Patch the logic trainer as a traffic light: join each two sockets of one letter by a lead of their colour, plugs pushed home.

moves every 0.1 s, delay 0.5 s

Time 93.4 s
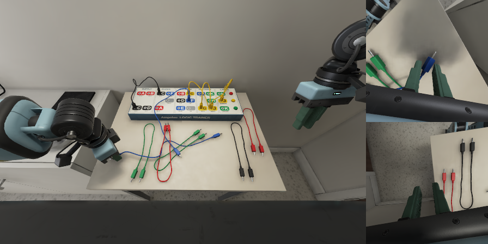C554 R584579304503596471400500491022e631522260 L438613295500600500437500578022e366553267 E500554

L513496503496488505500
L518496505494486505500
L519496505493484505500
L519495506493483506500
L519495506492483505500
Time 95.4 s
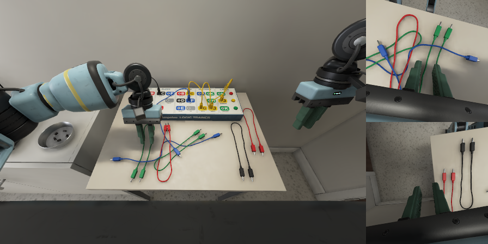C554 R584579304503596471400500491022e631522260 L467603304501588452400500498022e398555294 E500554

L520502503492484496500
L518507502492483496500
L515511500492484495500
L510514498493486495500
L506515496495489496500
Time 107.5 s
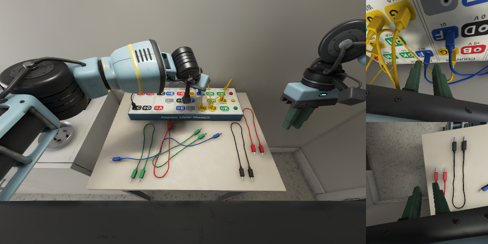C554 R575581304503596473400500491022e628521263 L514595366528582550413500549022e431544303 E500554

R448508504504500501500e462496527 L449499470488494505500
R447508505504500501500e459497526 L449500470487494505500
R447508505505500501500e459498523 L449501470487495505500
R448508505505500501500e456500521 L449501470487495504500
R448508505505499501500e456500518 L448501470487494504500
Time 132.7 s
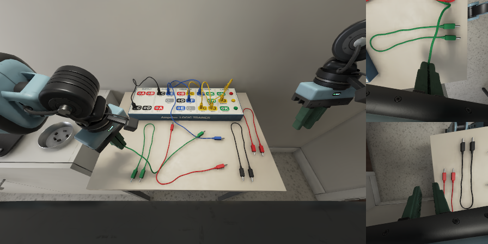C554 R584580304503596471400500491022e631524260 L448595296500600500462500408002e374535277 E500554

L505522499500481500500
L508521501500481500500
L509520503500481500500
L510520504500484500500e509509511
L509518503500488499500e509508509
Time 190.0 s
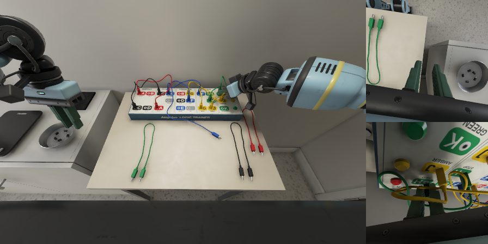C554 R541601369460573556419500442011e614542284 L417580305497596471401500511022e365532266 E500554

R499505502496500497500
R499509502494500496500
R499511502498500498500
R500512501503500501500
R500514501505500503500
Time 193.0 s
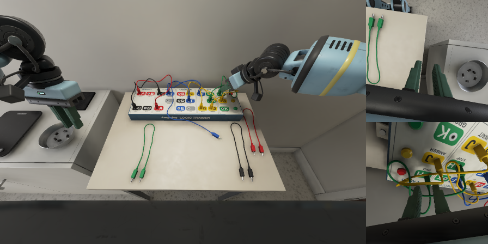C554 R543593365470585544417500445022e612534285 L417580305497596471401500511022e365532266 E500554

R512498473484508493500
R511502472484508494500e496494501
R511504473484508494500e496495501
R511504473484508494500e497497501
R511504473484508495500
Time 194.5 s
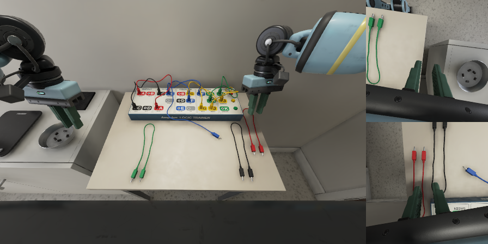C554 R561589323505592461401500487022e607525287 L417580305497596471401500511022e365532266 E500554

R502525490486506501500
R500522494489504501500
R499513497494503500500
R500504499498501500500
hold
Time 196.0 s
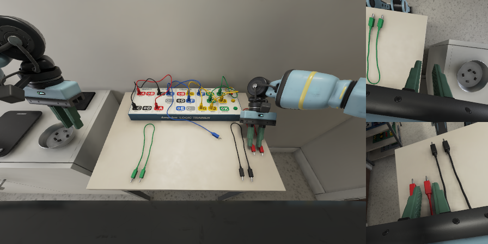C554 R564613304492564424400500510022e607543288 L417580305497596471401500511022e365532266 E500554

hold
hold
hold
hold
R498489499501501499500
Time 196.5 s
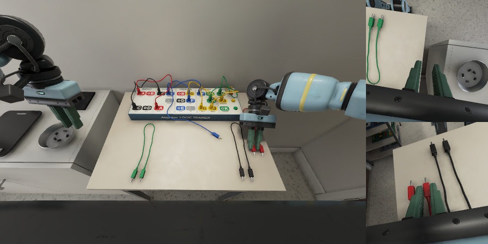C554 R564614303492564424400499510011e608544288 L417580305497596471401500511022e365532266 E500554

R493475499502502499500
R484463497503504500500
R475458495504506500500e506477495
R468458494504506500500e501473497
R464461492503506499500
R460463491504507499500
R459466490504507500500
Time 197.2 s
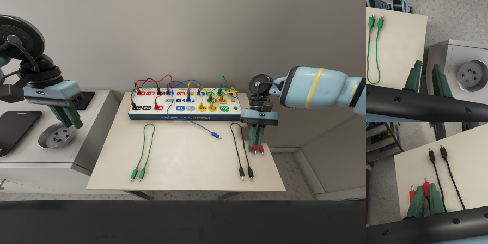C554 R562607302491566425401500512011e609541287 L417580305497596471401500511022e365532266 E500554

R459466491504506500500e489479503
R459467491503506500500e486478504
R458466491503507499500e484478504
R458466491504507499500e482478504
R459466490504506499500e480476503
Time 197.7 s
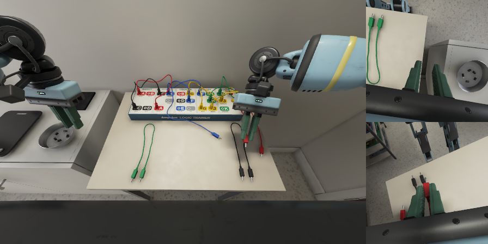C554 R543586298484572432403500524011e609529286 L417580305497596471401500511022e365532266 E500554

R459466490504506499500e478475502
R458466491504506499500e476475501
R459466491503507499500e474475500
R459465490503507499500e472473498
R459466490504506499500e470474497
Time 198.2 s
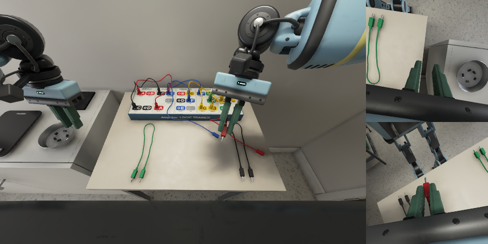C554 R521567292478577440406500535011e601517288 L417580305497596471401500511022e365532266 E500554

R459466491504506499500
R459467491503506499500e469485499
R459467490503506499500e468492502
R459467490504507498500e465493501
R459467491504507498500e462493499
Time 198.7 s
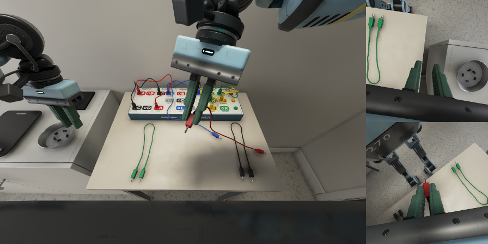C554 R499549287474582448411501546011e587503288 L417580305497596471401500511022e365532266 E500554

R460469494504506498500e459494498
R465479507505503497500e457498498
R473493523507500495500
R491512536510496493500
R507526543513492492500
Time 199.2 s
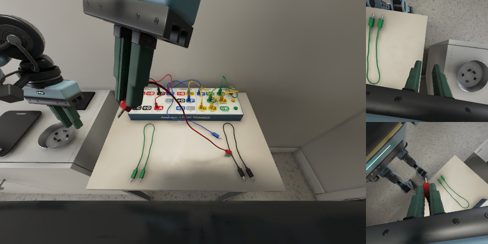C554 R477530281472586458417500556011e569494288 L417580305497596471401500511022e365532266 E500554

R517534545514491491500
R518534545515491491500
R517534544515491492500
R517534544516491492500e499506504
R517533544516491493500e501504503
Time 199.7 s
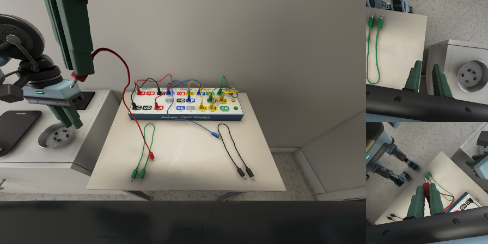C554 R464527292480593470417500556011e548493287 L417580305497596471401500511022e365532266 E500554

R517532543516491493500
R517533543516491494500
R516533543516491494500
R516532543515491495500
R516531543515491496500
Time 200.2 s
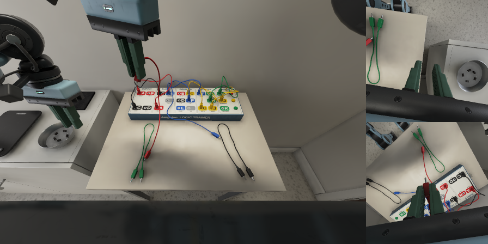C554 R473545316498600495409500541011e545499289 L417580305497596471401500511022e365532266 E500554

R517532543516491497500
R516532542517491497500
R515533541516491497500
R515533540516492498500e506513506
R513537536516492499500
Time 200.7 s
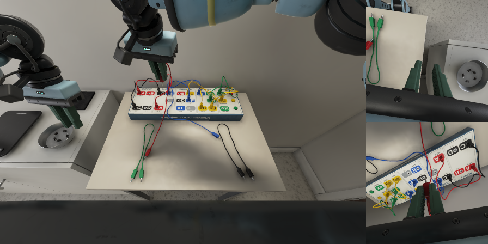C554 R482563340506597524403500524011e547504293 L417580305497596471401500511022e365532266 E500554

R511539529515492499500
R506536517511494500500
R502529507507496500500
R500516501504499500500
hold
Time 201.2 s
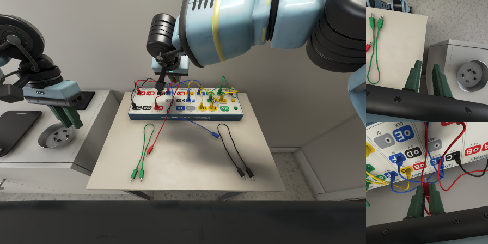C554 R490582362505585553400500509011e552512297 L417580305497596471401500511022e365532266 E500554

hold
hold
R501505500
R502510500
R501511500
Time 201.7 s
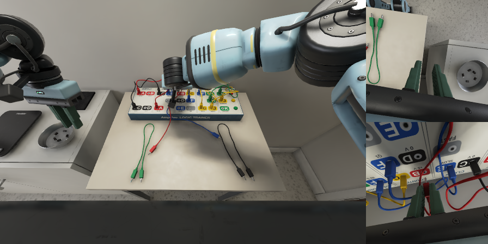C554 R492596369501576565400500501011e552520300 L417580305497596471401500511022e365532266 E500554

R500509500
hold
hold
hold
R500507500
R500512501499500500500e500512503
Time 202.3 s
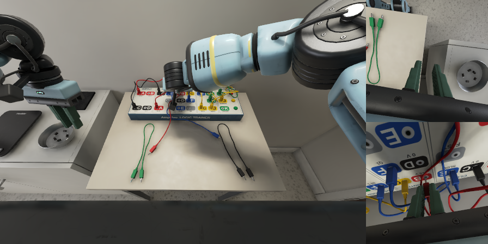C554 R493599369501576565400500501011e552522300 L417580305497596471401500511022e365532266 E500554

R500516501e503516504
R501517501498499500500e503515503
R501517501e501514503
R501512501
R501506501498500500500
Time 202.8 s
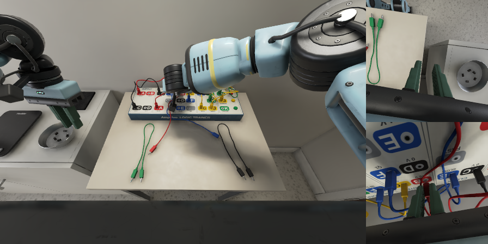C554 R493601369501576566400500501011e552523300 L417580305497596471401500511022e365532266 E500554

R501500500
R500499500
R500498500
hold
R500498500501500500500
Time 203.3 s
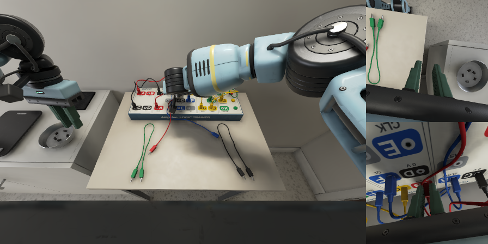C554 R492603369500575566400500501011e553527302 L417580305497596471401500511022e365532266 E500554

hold
hold
R500498500500500500511
hold
hold
hold
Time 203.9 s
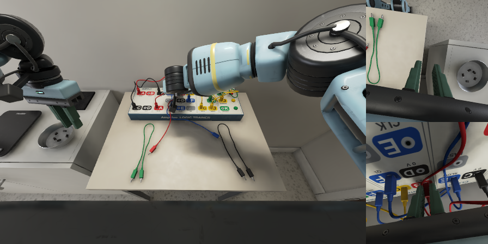C554 R493602369500576565400500501011e554526301 L417580305497596471401500511022e365532266 E500554

R501499498 L502501501499500500500
R501486492496500500500 L514505502497503501500
R501472485492500500500 L528509503494506501500
R507464478490500500500 L539512504491509501500e529499536
R514462473488499500500 L544514505490510502500
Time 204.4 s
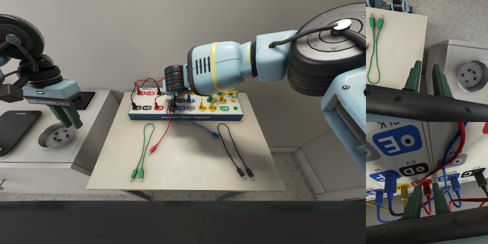C554 R492602369500576565400500501022e554526301 L417580305497596471401500511022e365532266 E500554

R525468470487499500500 L547514505491511503500e545499541
R535477469487499500500 L546515505491511503500e548497537
R543489469486499500500 L547515505490511503500e553495534
R547497470486499500500 L546515505490510503500e556497530
R549500471486499500500 L545515505491510504500e558505526
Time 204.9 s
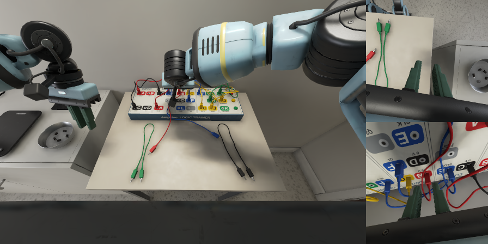C554 R494591362500582558400500500022e558518299 L428583306493593463402500519022e373532276 E500554

R549500471486499499500 L544517504492510504500e560506521
R549500472487499499500 L542521502492511504500e561510516
R550500471486499499500 L537525501492510504500e558516511
R549501471486499499500 L522529497493508504500
R549501471486499499500 L508528495495506503500
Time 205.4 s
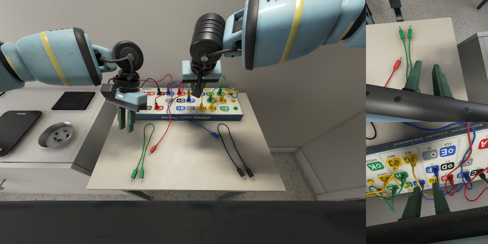C554 R513581346499593537400500498022e580509294 L453591309479584450408500539022e401531296 E500554

R548500471487499499500e535505476 L500517496498504502500
R548500471487499499500e532505475
R549500471486499499500e530508475 L500500500500500500500
R549501471486499499500e529516476 L500500500
R549500472486499498500e528520476
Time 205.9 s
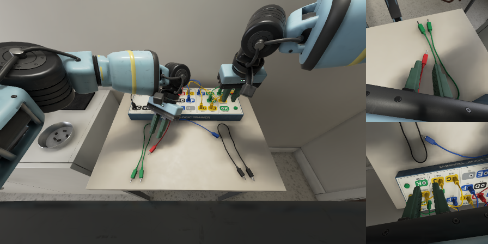C554 R539580331499599513400500495022e603510284 L472603310462573443416500555022e430539303 E500554

R548500472486499498500e524516476
R542500475488499498500
R534500480491499499500
R520500489495500499500
R507500497498500499500
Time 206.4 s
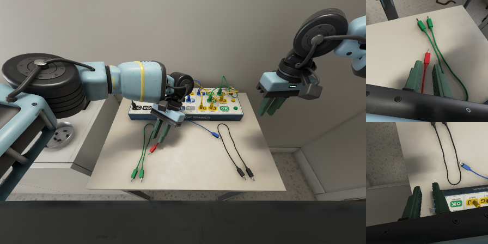C554 R565580315500599489400499492022e622516270 L473608309459571442418500558022e433542303 E500554

hold
hold
R500500500 L494510492
L489519485
L488519486
